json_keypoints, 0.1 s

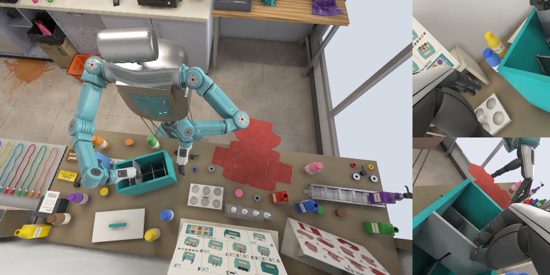R 518 -19 228, -1 2 -100, -38 93 2, 0, tips 14 42 124, 21 54 126, 2 55 125. L 420 220 236, 0 0 -100, -100 0 0, 96, tips 15 12 123, 21 -106 124, 4 -106 125. Base. Camera 661 376 1205, -38 -5 -93, -12 99 -1
{"right": {"points": [520.1, -21.8, 348.5, 522.2, -28.7, 228.3, 514.7, -10.1, 228.7], "thumb": [14.2, 41.6, 123.8], "index": [21.4, 53.6, 126.2], "middle": [2.0, 54.6, 125.0]}, "left": {"points": [419.7, 220.2, 355.9, 361.7, 220.1, 235.9, 477.7, 220.1, 235.9], "thumb": [15.2, 12.0, 123.1], "index": [21.2, -105.7, 124.2], "middle": [4.1, -106.2, 125.3]}, "base": [0.0, 0.0, 0.000]}

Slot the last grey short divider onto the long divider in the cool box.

{"right": {"points": [519.4, -21.0, 341.5, 521.7, -27.8, 221.3, 514.1, -9.3, 221.7], "thumb": [19.3, 72.7, 107.8], "index": [18.4, 26.7, 112.0], "middle": [4.8, 40.7, 117.0]}}
